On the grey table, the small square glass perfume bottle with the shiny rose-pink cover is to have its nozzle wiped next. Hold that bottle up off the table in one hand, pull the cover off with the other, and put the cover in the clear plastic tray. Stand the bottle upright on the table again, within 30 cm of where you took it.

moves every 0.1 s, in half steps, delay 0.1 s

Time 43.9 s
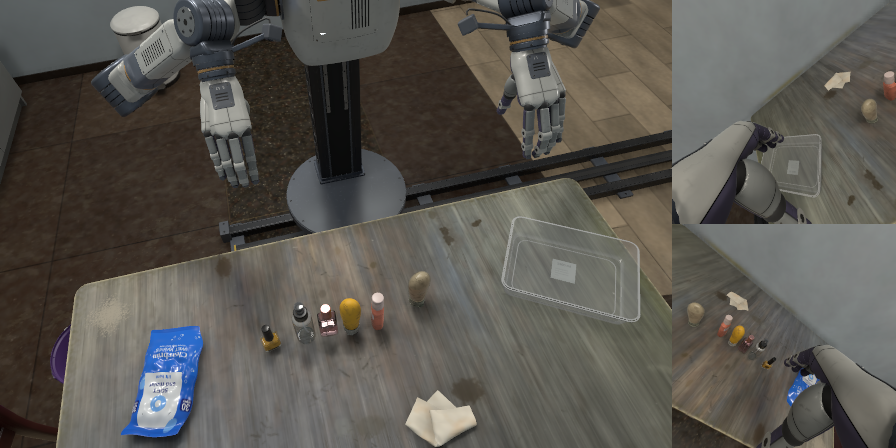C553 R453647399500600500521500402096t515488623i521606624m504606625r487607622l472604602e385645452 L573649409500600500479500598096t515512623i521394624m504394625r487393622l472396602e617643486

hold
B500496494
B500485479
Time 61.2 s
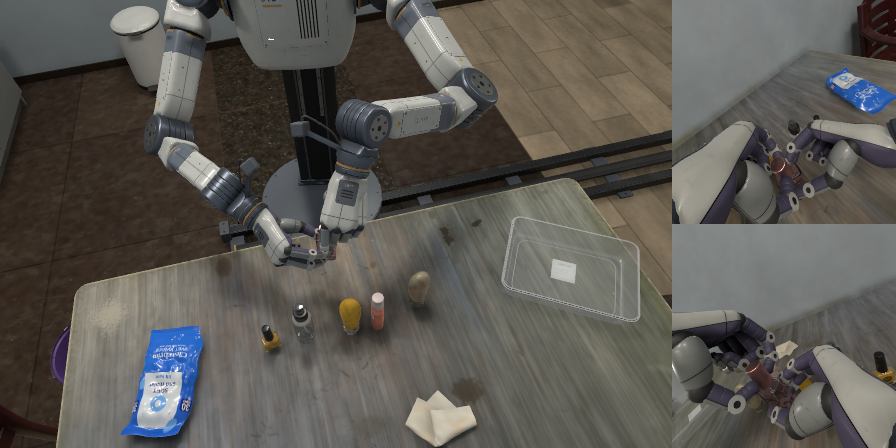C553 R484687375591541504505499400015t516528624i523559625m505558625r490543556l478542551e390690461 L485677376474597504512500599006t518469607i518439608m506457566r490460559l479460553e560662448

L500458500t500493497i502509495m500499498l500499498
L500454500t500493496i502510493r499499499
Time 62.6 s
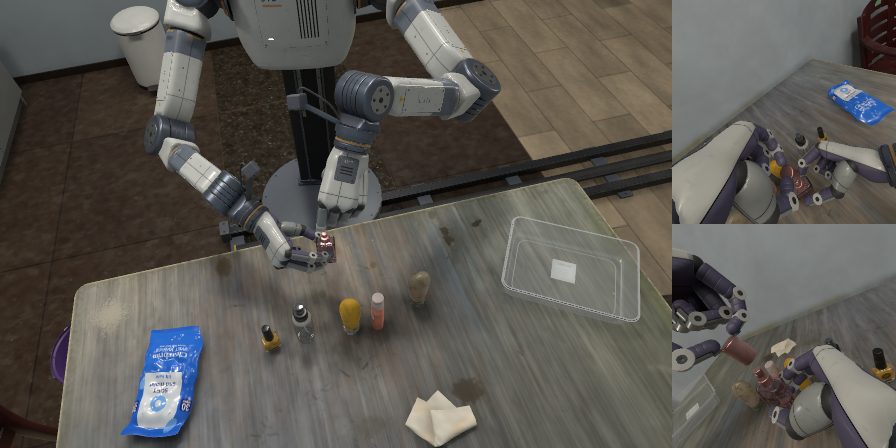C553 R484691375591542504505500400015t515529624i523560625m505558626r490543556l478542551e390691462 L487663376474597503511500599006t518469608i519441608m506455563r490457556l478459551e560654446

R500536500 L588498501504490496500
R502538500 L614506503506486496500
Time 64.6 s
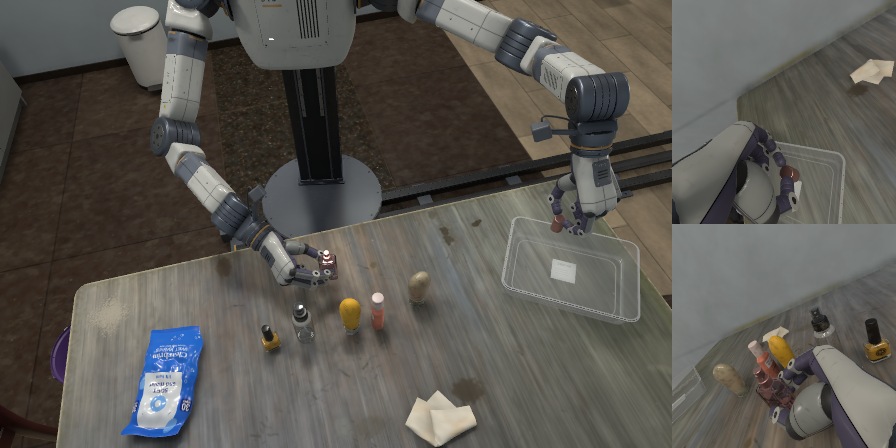C553 R484705375591542504505500400015t514529624i523560625m505559626r490543556l478542551e392694465 L595678376484598512466483592006t517469608i518441608m506455563r490457556l478459551e593650472

L544610501502494498500e502530516
L522614500e498534516
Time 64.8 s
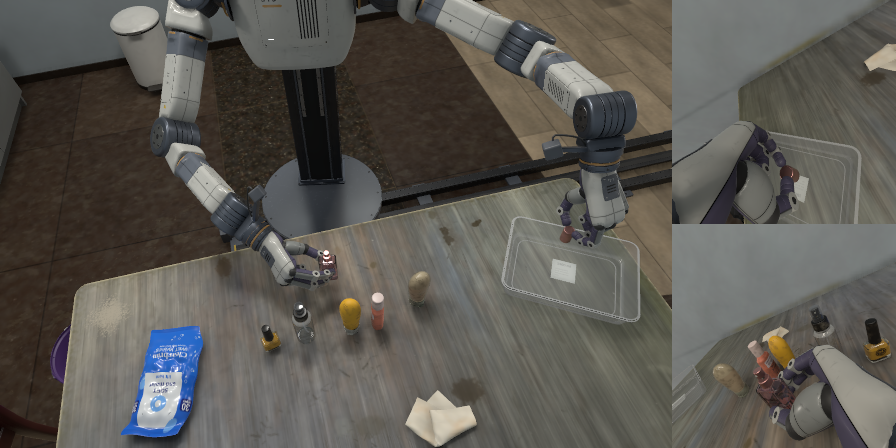C553 R484705375591542504505500400015t514529624i523560625m505559626r490543556l478542551e392694465 L600688376484598512464483592006t517469608i518441608m506455563r490457556l478459551e593652473

L510608500e494538510
L502590500e494532508
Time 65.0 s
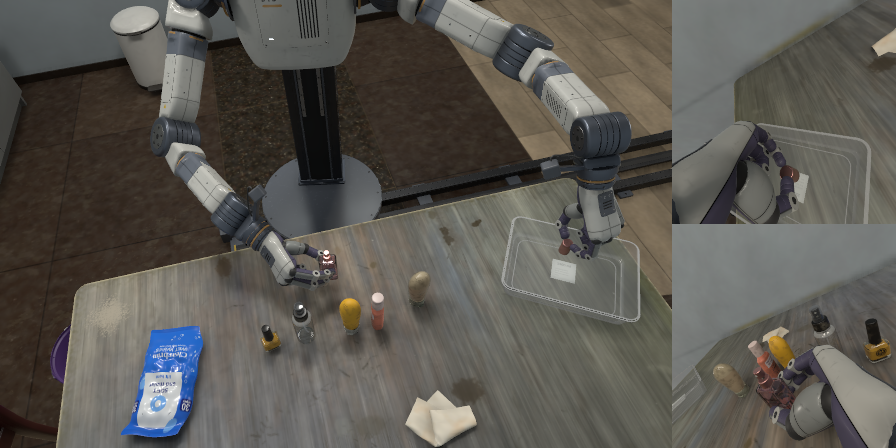C553 R484705375591542504505500400015t514529624i523560625m505559626r490543556l478542551e392694465 L601699376485598513463482591006t517469608i518441608m506455563r490457556l478459551e593656474

L500566500e494524506
L500536500e496514504
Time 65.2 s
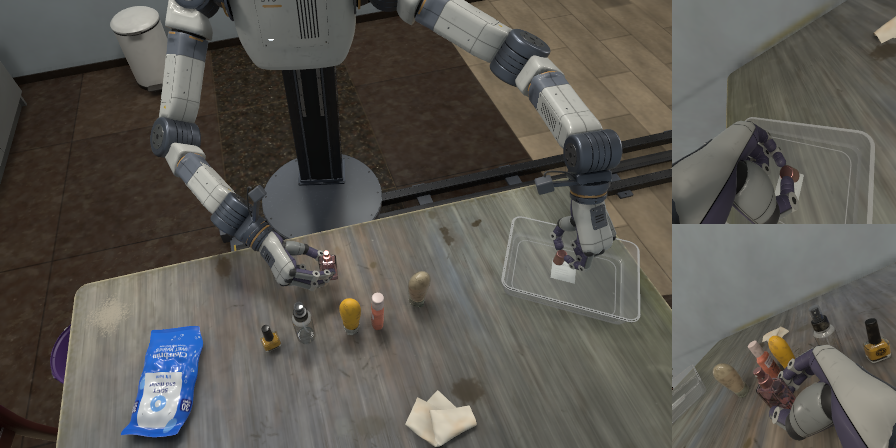C553 R484705375591542504505500400015t514529624i523560625m505559626r490543556l478542551e392694465 L601706376485598513463482591006t517469608i518441608m506455563r490457556l478459551e592658474

L500516500e498506502
Le500502502
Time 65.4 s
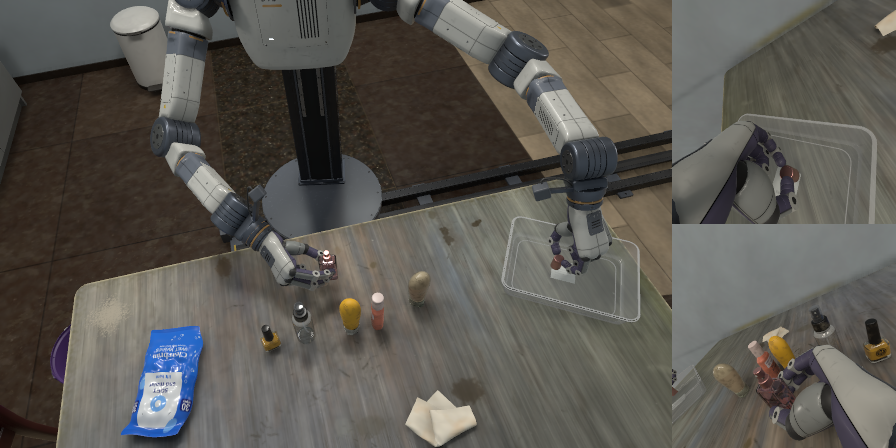C553 R484705375591542504505500400015t514529624i523560625m505559626r490543556l478542551e392694465 L601708376485598513463483591006t517469608i518441608m506455563r490457556l478459551e592659474

hold
hold
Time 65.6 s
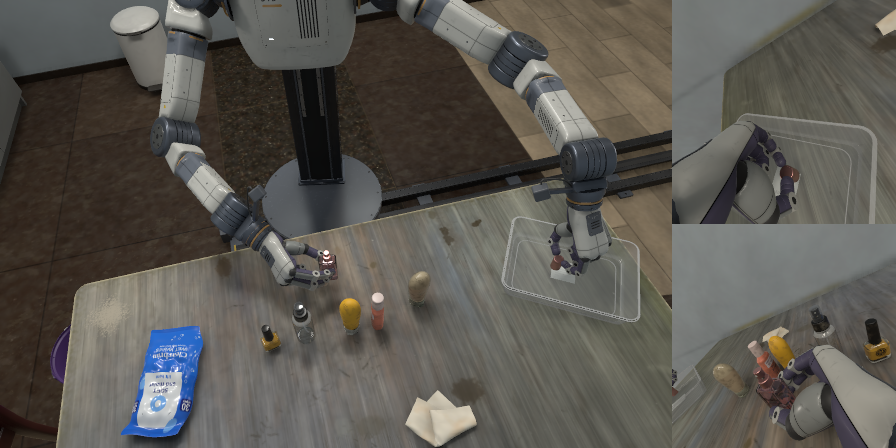C553 R484705375591542504505500400015t514529624i523560625m505559626r490543556l478542551e392694465 L601708376485598512463483591006t517469608i518441608m506455563r490457556l478459551e592659474

L500518500
L500536500
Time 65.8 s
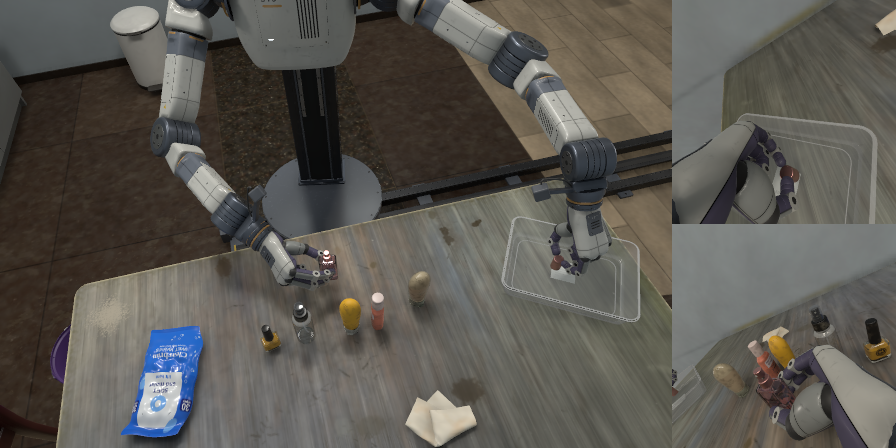C553 R484705375591542504505500400015t514529624i523560625m505559626r490543556l478542551e392694465 L601708376485598512463483591006t517469608i518441608m506455563r490457556l478459551e592659474

L498544500
L500534500
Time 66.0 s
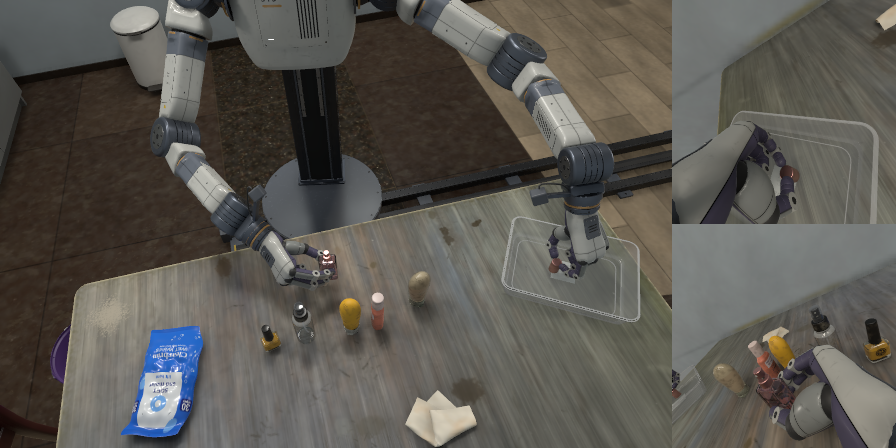C553 R484705375591542504505500400015t514529624i523560625m505559626r490543556l478542551e392694465 L601713376485598513463483591006t517469608i518441608m506455563r490457556l478459551e591661474

L498524500
L500518500
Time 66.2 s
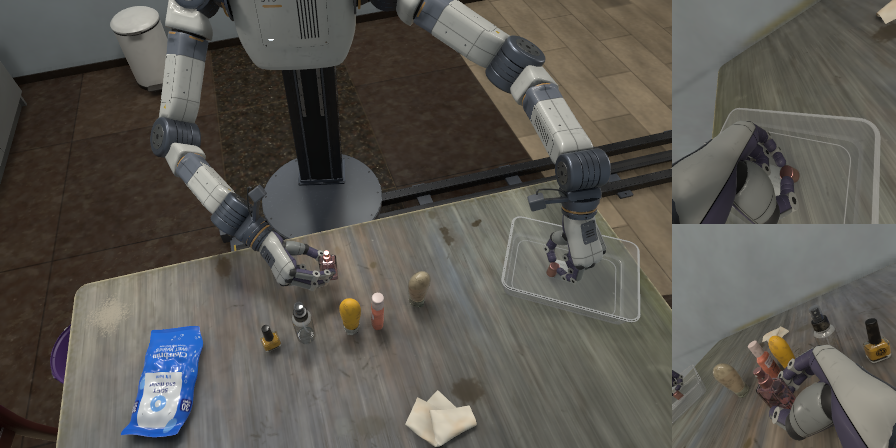C553 R484705375591542504505500400015t514529624i523560625m505559626r490543556l478542551e392694465 L601715376485598513463483591006t517469608i518441608m506455563r490457556l478459551e591662474

L500510500
L500508500t501489494i502509496
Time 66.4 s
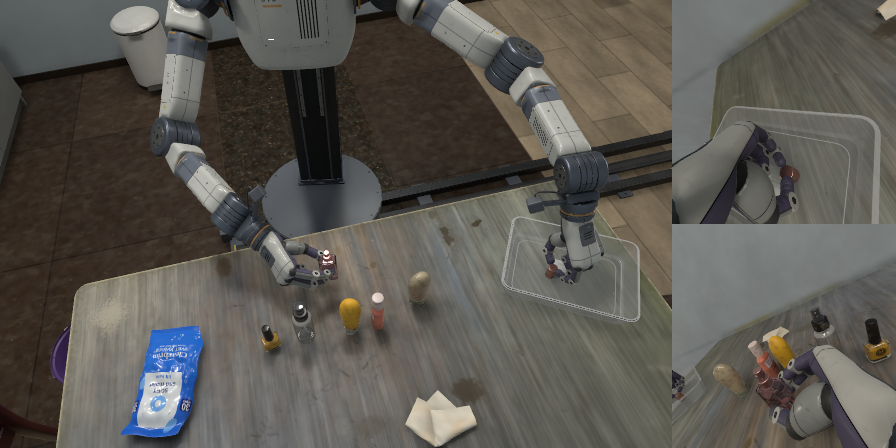C553 R484705375591542504505500400015t514529624i523560625m505559626r490543556l478542551e392694465 L601716376485598512463483591006t517469608i518441608m506455563r490457556l478459551e590662474

Lt500496498i500503499
Lt500501500i500499500
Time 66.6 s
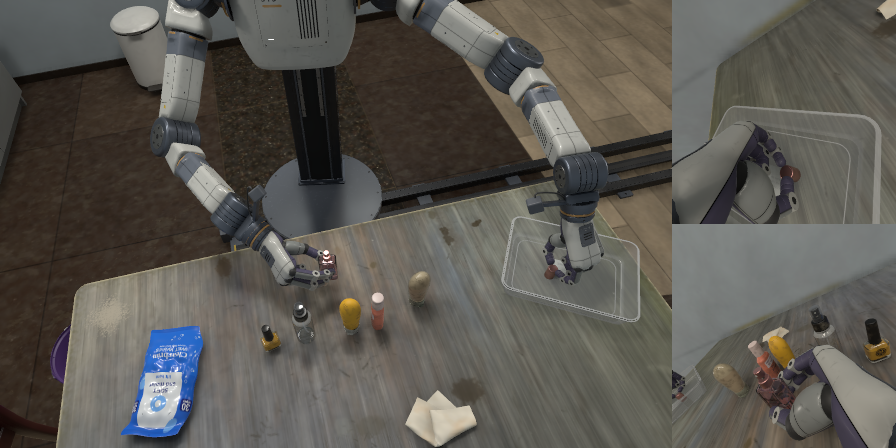C553 R484705375591542504505500400015t514529624i523560625m505559626r490543556l478542551e392694465 L601716376485598512463483591006t517469608i518441608m506455563r490457556l478459551e590663474

Lt500504500i499497500
Lt500506500i499494500
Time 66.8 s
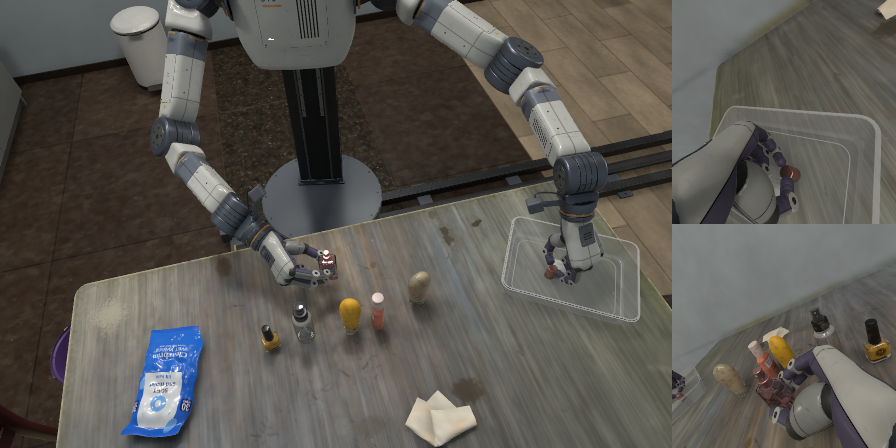C553 R484705375591542504505500400015t514529624i523560625m505559626r490543556l478542551e392694465 L601717376485598512463483591008t517470608i518440608m506455563r490457556l478459551e590663474

Lt499511499i498487499m500501505r500502503l500501501
Lt499507499i499489499m500501506r500503504l501502505
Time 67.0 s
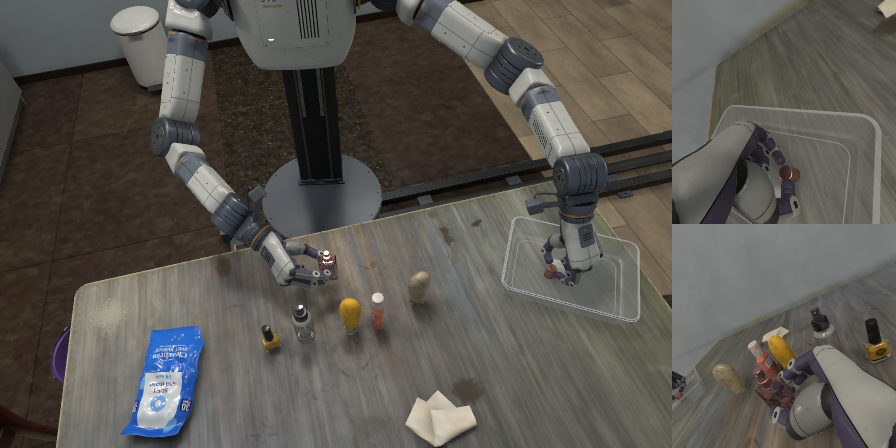C553 R484705375591542504505500400015t514529624i523560625m505559626r490543556l478542551e392694465 L601717376485598513463483591016t517476608i517434608m506455564r490457557l478459551e590663474

L500500500t499503499m500500506r500502507l500501504
Li500498500m500500506l500501503
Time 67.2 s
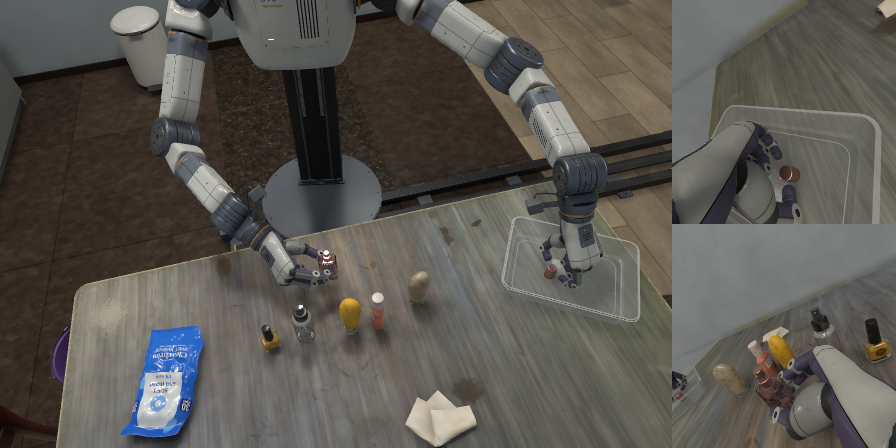C553 R484705375591542504505500400015t514529624i523560625m505559626r490543556l478542551e392694465 L601717376485598513463483591023t516479607i517427608m506456568r490460560l478460555e590663474

Lm500500505r500501503l500500502
Lm500501504r500500502
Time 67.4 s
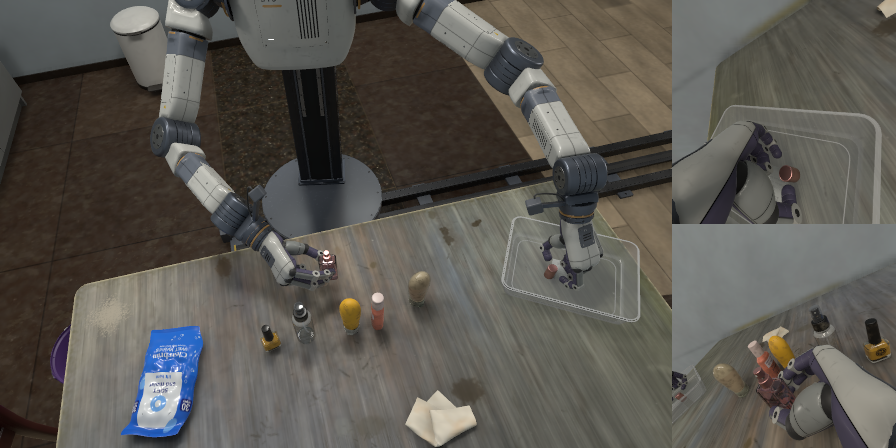C553 R484705375591542504505500400015t514529624i523560625m505559626r490543556l478542551e392694465 L601717376485598513463483591022t516479607i517427608m506456572r490460563l478460556e590663474

Lr500500502l501500502
Lr500500502
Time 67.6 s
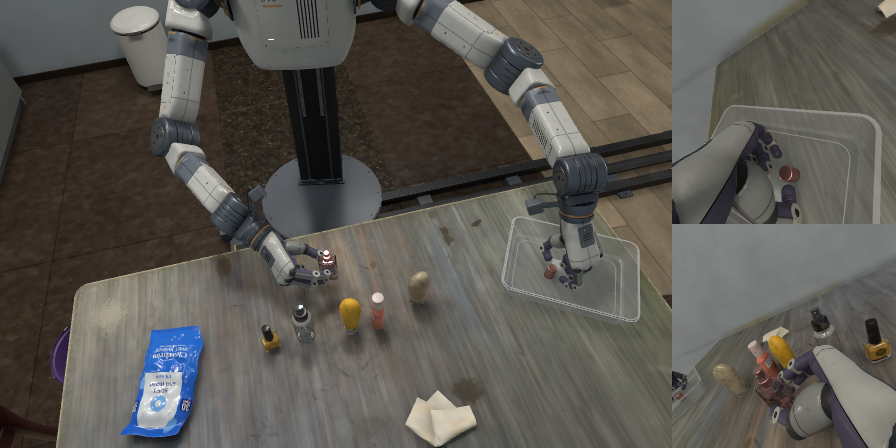C553 R484705375591542504505500400015t514529624i523560625m505559626r490543556l478542551e392694465 L601717376485598513463483591022t516479607i517427608m506457574r490460564l478460557e590663474

Lm500500501r500500502l500500502
Ll500500502
hold
R500508500 L504490502
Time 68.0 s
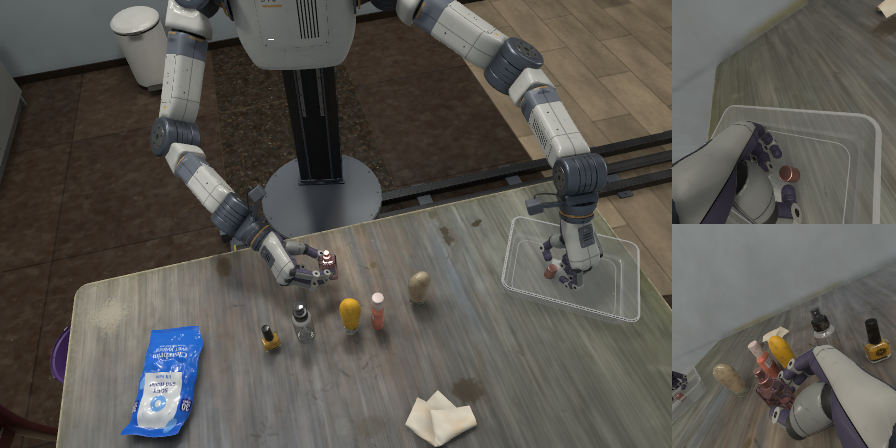C553 R484705375591542504505500400015t514529624i523560625m505559626r490543556l478542551e392694465 L601717376485598513463483591022t516479607i517427608m506457574r490460566l478461559e590663474

R500522500 L508474504
R500534502i498486494 L508446504
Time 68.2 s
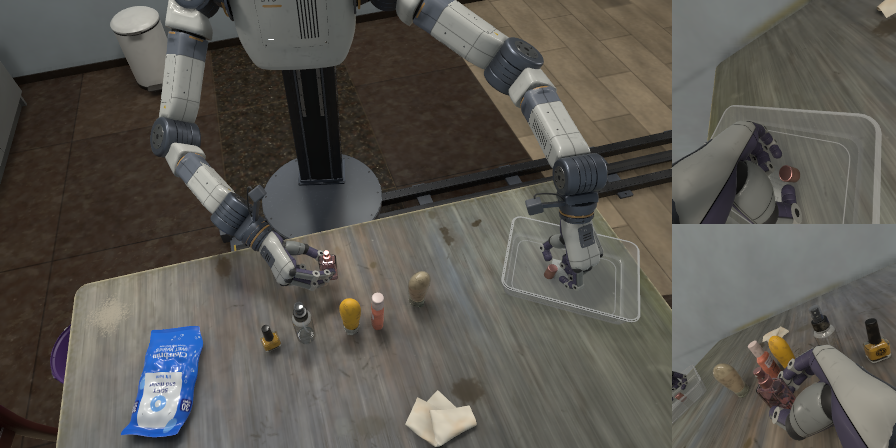C553 R484706375591542504505500400015t514529624i523560625m505559626r490543556l478542551e392695465 L601716376485598513463483591022t516479607i517427608m506457574r490460566l478461559e591662474

R500536502 L506420502
R500532500 L500396500
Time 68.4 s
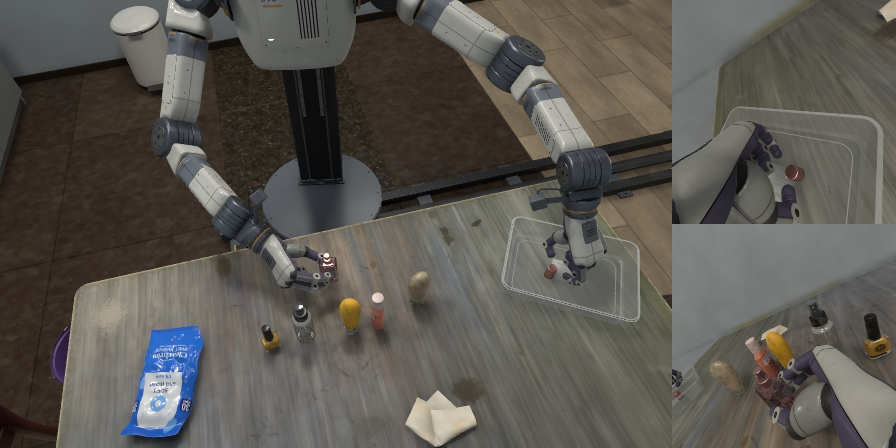C553 R484709375591542504505500400015t514529624i523559625m505559626r490543556l478542551e393695466 L602711376485598512463483591022t516479607i517427608m506457574r490460566l478461559e592660475

R500524500 L500384500e512452496
R498516500 L500388500
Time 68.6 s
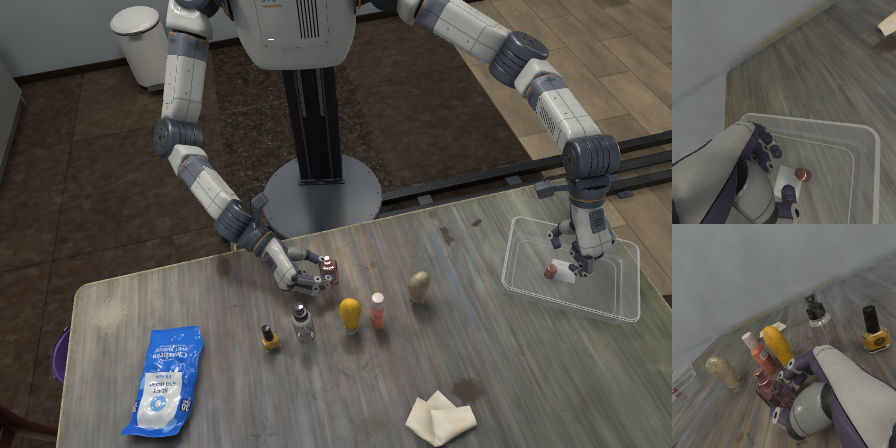C553 R484712375591542504505500400015t514528624i523559625m505559626r490543556l478542551e393696466 L602701376485598512463483591022t516479607i517427608m506457574r490460566l478461559e593656474

R500508500 L500404500
R500506500t501515496i499493498m500492497 L500430500
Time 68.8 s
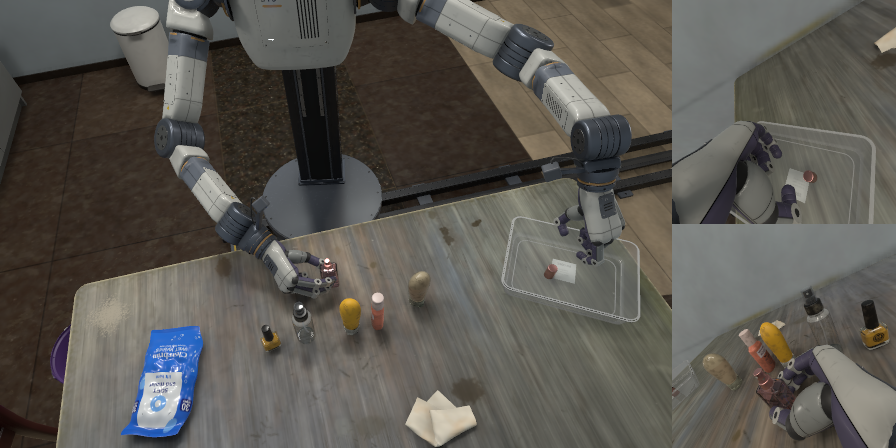C553 R484713375591542504505500400015t514528624i523559625m505559626r490543556l478542551e394696467 L602691376485598512463483591022t516479607i517427608m506457574r490460566l478461559e594652474

Rt499500500i500499500m500499500 L500452500
Rt500498500i500502500m500502500 L500476500
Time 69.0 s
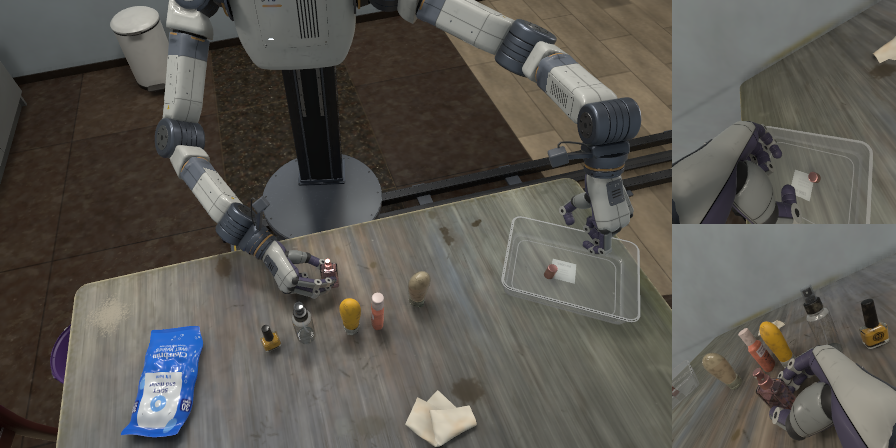C553 R484714375591542504505500400016t514528624i523559625m505559626r490543556l478542551e394696467 L602684376485598512463483591022t516479607i517427608m506457574r490460566l478461559e593650473

Rt500497500i500504500m500504500 L500490500
Rt500492499i500512500m500514499r500499502l500499501
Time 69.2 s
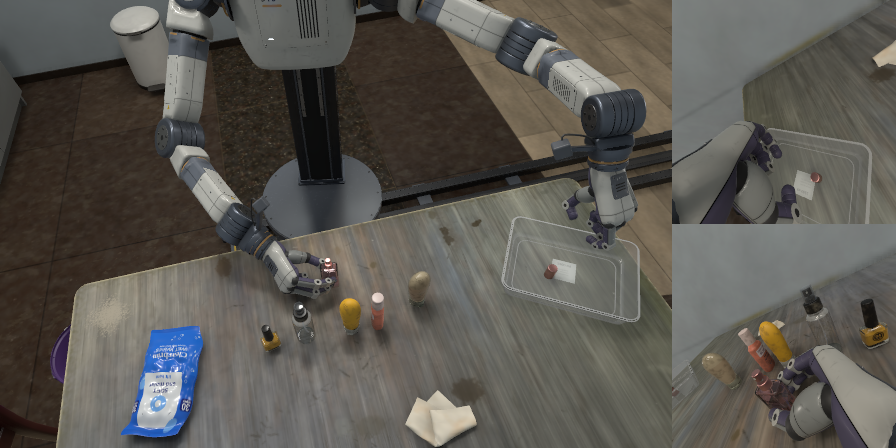C553 R484714375591542504505500400020t514526625i523560625m505560626r490543556l478542551e394696467 L602682376485598512463483591022t516479607i517427608m506457574r490460566l478461559e593650473

Rt501484499i500518500m500521499r500497503l500500503
Rt501489500m501516500r500498506l500499503 L500500500
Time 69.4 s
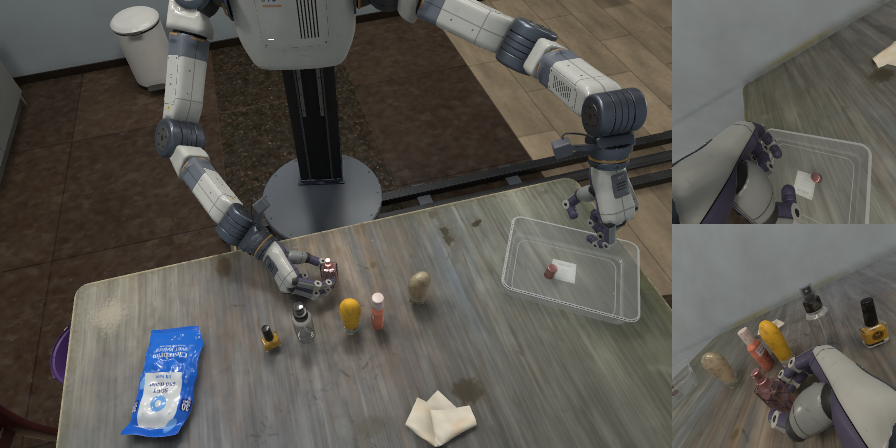C553 R484714375591542504505500400031t514522624i523567625m505568626r490542557l478541552e394696467 L602682376485598512463483591022t516479607i517427608m506457574r490460566l478461559e593650473

Rt501495500m501508500r500499504l501498506
hold
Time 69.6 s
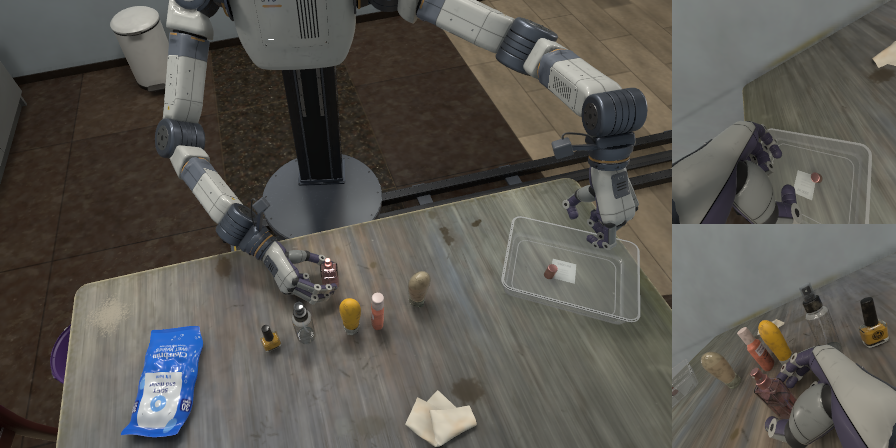C553 R484714375591542504505500400051t514513624i523578625m505579625r490540560l478541554e394696467 L602682376485598512463483591022t516479607i517427608m506457574r490460566l478461559e593650473

R498498498r500500502l500500503
R494494498r500500502l500500502
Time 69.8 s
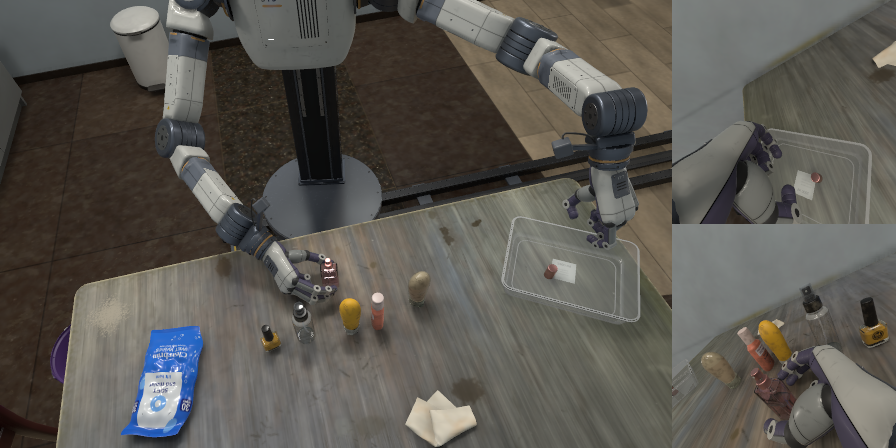C553 R484714375591542504505500400051t515514624i523579625m506580625r490541561l479539557e394696467 L602682376485598512463483591022t516479607i517427608m506457574r490460566l478461559e593650473

R484488498r500500502
R464480498i501500501r500500502
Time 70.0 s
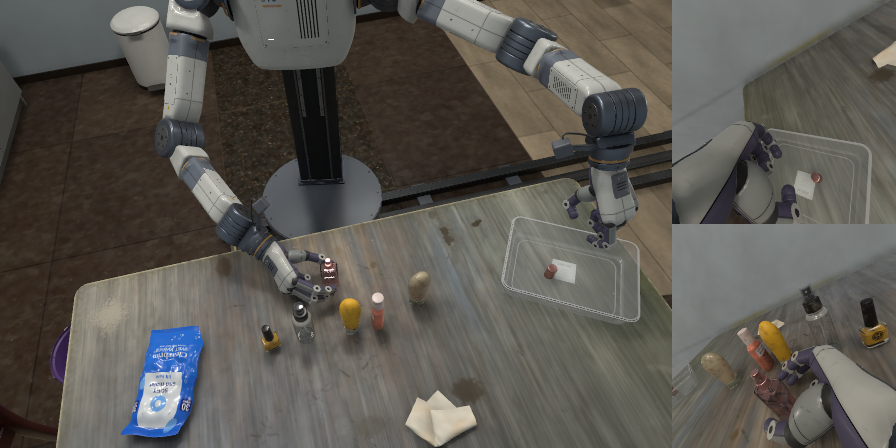C553 R484714375591542504505500400051t515514624i523579625m506580625r490541563l478540558e393696467 L602682376485598512463483591022t516479607i517427608m506457574r490460566l478461559e593650473

R442472497r500500502l501500501
R424458495r500500502e450490511
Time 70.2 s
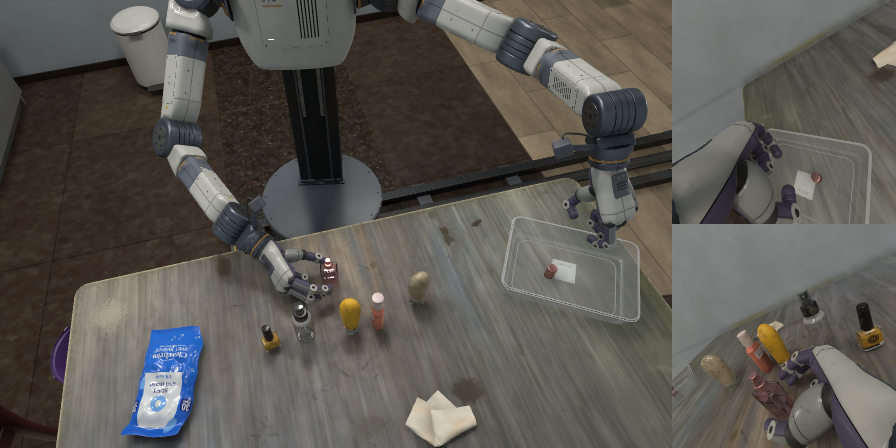C553 R480712375591542504505500400051t515514624i524579625m506580625r490541564l478539559e389695467 L602682376485598512463483591022t516479607i517427608m506457574r490460566l478461559e593650473

R416448495
R420432495
